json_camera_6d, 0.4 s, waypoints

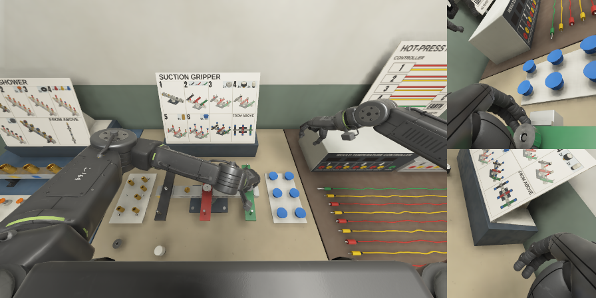R 326 -40 571, 0 62 79, -64 -60 47, 40, tips 13 13 105, 20 65 106, 5 65 105, -9 34 55, -18 33 50. L 95 145 559, 0 61 79, -79 48 -38, 23, tips 13 -22 104, 19 -58 105, 5 -58 104, -8 -34 52, -17 -33 47. Base. Head 0 52. Camera 649, 0 -61 -79
{"right": {"position": [0.326, -0.040, 0.571], "rotation": [-0.765, 0.506, -0.399, -0.644, -0.604, 0.469], "gripper": 0.040, "thumb": [0.013, 0.013, 0.105], "index": [0.020, 0.065, 0.106], "middle": [0.005, 0.065, 0.105], "ring": [-0.009, 0.034, 0.055], "little": [-0.018, 0.033, 0.050]}, "left": {"position": [0.095, 0.145, 0.559], "rotation": [0.612, 0.628, -0.482, -0.791, 0.483, -0.375], "gripper": 0.023, "thumb": [0.013, -0.022, 0.104], "index": [0.019, -0.058, 0.105], "middle": [0.005, -0.058, 0.104], "ring": [-0.008, -0.034, 0.052], "little": [-0.017, -0.033, 0.047]}, "base": [0.000, 0.000, 0.000], "head": [-0.002, 0.909]}

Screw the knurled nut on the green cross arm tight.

{"right": {"position": [0.326, -0.040, 0.571], "rotation": [-0.755, 0.518, -0.401, -0.655, -0.597, 0.463], "gripper": 0.040, "thumb": [0.013, 0.013, 0.105], "index": [0.020, 0.066, 0.105], "middle": [0.005, 0.065, 0.105], "ring": [-0.009, 0.034, 0.055], "little": [-0.017, 0.033, 0.050]}, "left": {"position": [0.095, 0.144, 0.560], "rotation": [-0.195, 0.775, -0.601, -0.981, -0.158, 0.114], "gripper": 0.007, "thumb": [0.014, -0.036, 0.100], "index": [0.019, -0.051, 0.103], "middle": [0.005, -0.052, 0.103], "ring": [-0.008, -0.034, 0.050], "little": [-0.018, -0.034, 0.044]}, "base": [0.000, -0.001, 0.000], "head": [0.001, 0.907]}
